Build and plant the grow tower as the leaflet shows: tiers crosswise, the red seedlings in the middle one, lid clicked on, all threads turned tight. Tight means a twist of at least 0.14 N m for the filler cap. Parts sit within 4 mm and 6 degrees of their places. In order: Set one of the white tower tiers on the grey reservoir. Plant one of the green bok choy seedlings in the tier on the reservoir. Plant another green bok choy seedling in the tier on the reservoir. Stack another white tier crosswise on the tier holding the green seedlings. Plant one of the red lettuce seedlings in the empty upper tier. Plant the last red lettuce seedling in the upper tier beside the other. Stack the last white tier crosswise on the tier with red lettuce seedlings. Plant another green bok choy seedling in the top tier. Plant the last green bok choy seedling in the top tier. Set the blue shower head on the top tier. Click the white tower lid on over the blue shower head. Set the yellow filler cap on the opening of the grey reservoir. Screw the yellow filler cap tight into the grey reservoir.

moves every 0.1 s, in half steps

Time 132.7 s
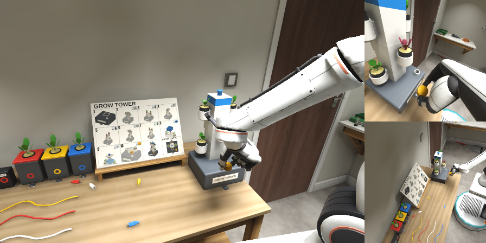C523 R552615412480593530586502551018t522540676i522593678m509564589r485561580l469559572e593493311

R560492593501478496500
R552496594503480497500
R544504584503484497500
R538510571503488497500
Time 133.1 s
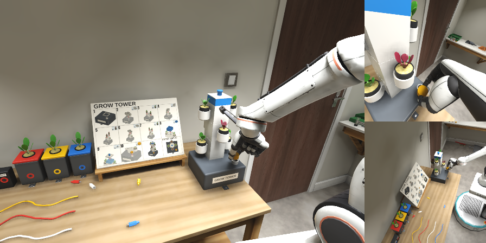C523 R563615430476594526576502565018t522540676i522593678m509564589r485561580l469559572e589493313

R522522546502492499500
R512530524
R503520511
R501506504
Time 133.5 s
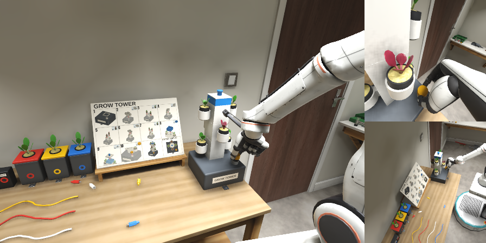C523 R566620436475594525573502568018t522540676i522593678m509564589r485561580l469559572e586493321

hold
hold
hold
hold
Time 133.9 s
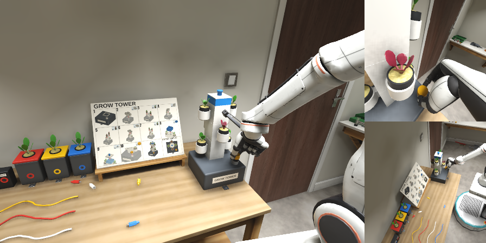C523 R566620437475593526573501568018t522540676i522593678m509564589r485561580l469559572e586493321

R501500502
hold
hold
R500500500
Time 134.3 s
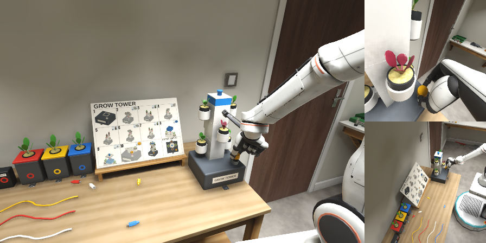C523 R566620437475593526573501568018t522540676i522593678m509564589r485561580l469559572e586493322

hold
hold
R502500499
R502506499
R503510497
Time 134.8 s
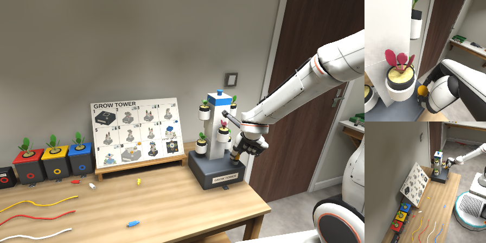C523 R566621437475593526573501568018t522540676i522593678m509564589r485561580l469559572e586493322

R503510497
R503510497
R501510498
R501510498
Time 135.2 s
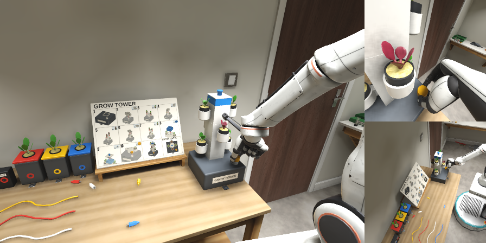C523 R566624437475593526573501568018t522540676i522593678m509564589r485561580l469559572e585493324

R502512499
R502512499
R500510500
R500506500
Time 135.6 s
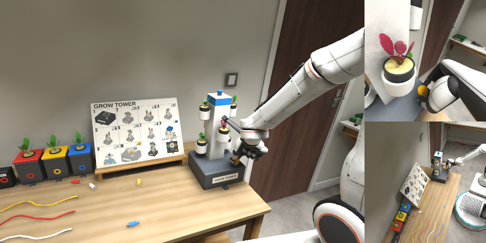C523 R567626437475593526573501568018t522540676i522593678m509564589r485561580l469559572e585493326

R501498498
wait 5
Rt500506499i500493498
Rt500501500i500499500
Rt500499500i500501500
Rt500499500i500501500
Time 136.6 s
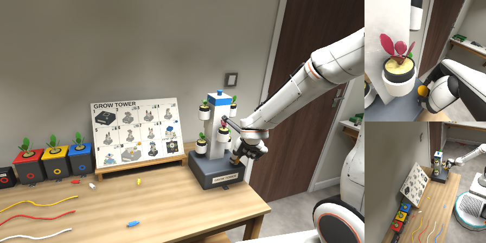C523 R566625436475593526573501568020t521538676i522595678m509564589r485561580l469559572e585493326

Rt500498500i500502500
R502500501t500497500i500502500
Rt500494500i500507500m500499505r500499502l501498503
Ri500506500m500498510r501495505l501497504
Rm500497511r500498508l501496505
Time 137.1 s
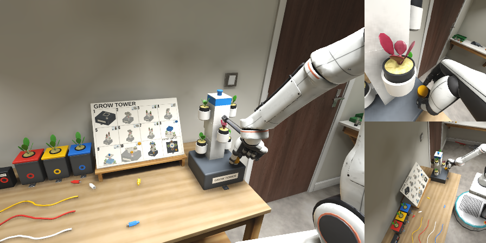C523 R567626437475593526573501568028t521533676i522601678m509563595r486558583l469557575e585493326

Rt500498501m500500508r500499506l501499507
R500498500499494498500m500500503r500500504l501500505
R499496502494484492500m500500503r500500503l500501504
R497496503489476488500r500500503l500500503
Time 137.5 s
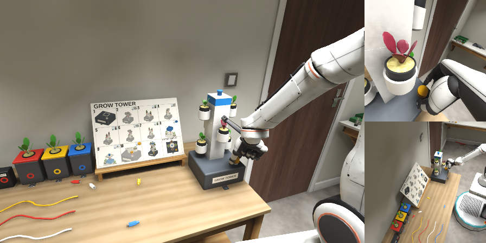C523 R566626437477595523570500572030t521531677i522602678m509562603r486557590l470556582e585493326

R497496503487472486500m499500503r500500503
R497496503488472484500r500500503
R497496503489472482500l501500501
R497496503490472483500
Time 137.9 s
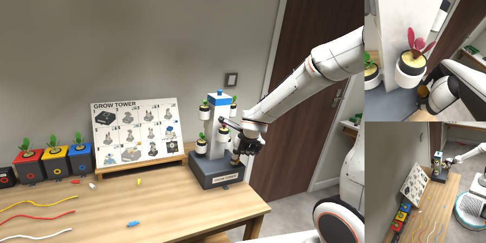C523 R566625437485598509553500585030t521531677i522603678m508561605r486557593l470556584e585493327

R498498501490474483500
R498498501492474483500
R496498501492472483500
R496496501494476486500
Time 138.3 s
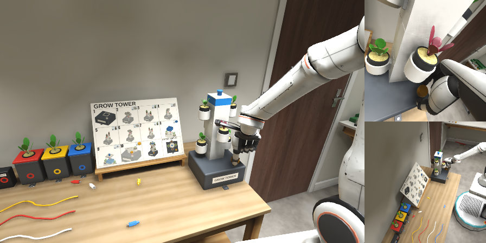C523 R566625437497600501535500594030t521531677i522603678m508561605r486557594l470556585e584494328

hold
R501498498501496498500
hold
R502500499500500500500
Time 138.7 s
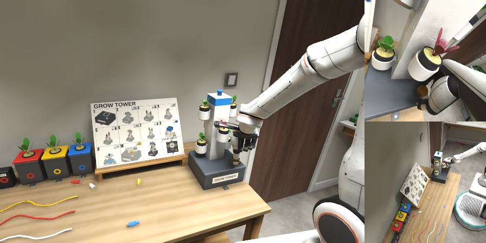C523 R565625437500600500529500596030t521531677i522603678m508561605r486557594l470556585e584494328

hold
hold
R500498500
Rt500503500i499498500
Rt500507500i499494500
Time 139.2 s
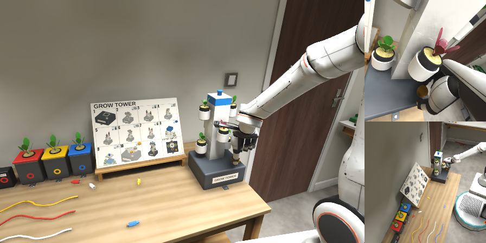C523 R566625437500600499529500596028t521532677i521602678m508561605r486557594l470556585e584494329

Ri500494500
Rt500506500i500493500
Rt500505500i500493500
Rt500505500i500493500
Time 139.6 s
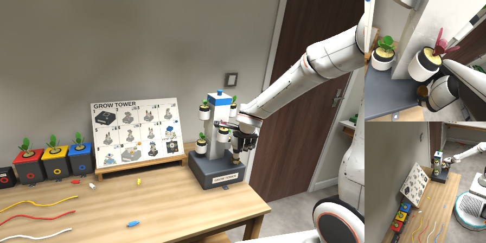C523 R565625437500600500529500596018t521540677i521596679m508561605r486557594l470556585e584494329

Rt500501499i500497499
Rt501506498i501492498m500500499r500500499l500500499
Rt501511497i501487496m501500496r500500496l500500496
Rt501516496i502483495m500500495l501500496
Rm500500495r500500496l501501496
Ri502484496m500500495r500500496l501501496
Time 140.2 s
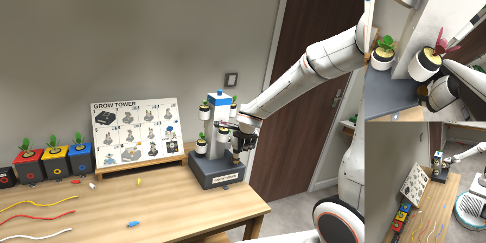C523 R566625437500600499529500596016t521541676i521594678m509562600r486557589l470556580e584494329

Rm500500496r500500496
Rm500500496r500501496l500501497
Rm500500496r500501496l500501497
Rm500500496r499501496l500501497
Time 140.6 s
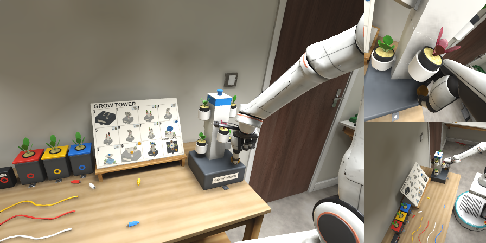C523 R566625437500600499529500596016t521541676i521594678m509562594r486558584l470558576e584494329

Rm500500496r499501496l500501497
hold
Rm500502498r500502498l500501498
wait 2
Rm500501499r499502499
